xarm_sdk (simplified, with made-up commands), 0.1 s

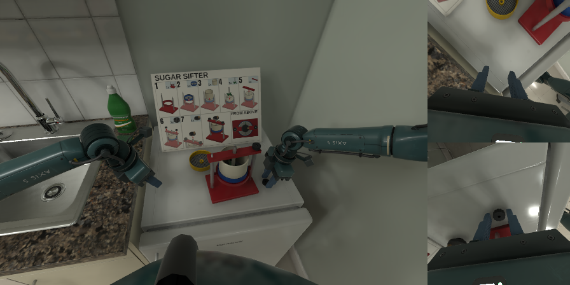R 471 -264 871, 2 20 -98, -100 3 -1, 34. L 462 121 974, 20 -28 -94, -81 -59 0, 42. Base. Head -8 43. Camera 111 -12 1426, 72 -11 -68, -15 -99 0
right.set_servo_cartesian([470.7, -264.1, 871.2, -179.4, 11.3, -91.7])
right.set_gripper_position(262)
left.set_servo_cartesian([461.6, 121.2, 973.9, 179.9, -20.1, -54.1])
left.set_gripper_position(328)
base.move(0.0, 0.0, 0.0)
head.move(-8.5, 43.0)

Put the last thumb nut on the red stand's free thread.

right.set_servo_cartesian([470.9, -263.1, 867.2, -179.4, 11.3, -91.7])
right.set_gripper_position(139)
left.set_servo_cartesian([461.7, 121.1, 973.9, 179.9, -20.1, -54.1])
base.move(-0.1, 0.1, 0.0)
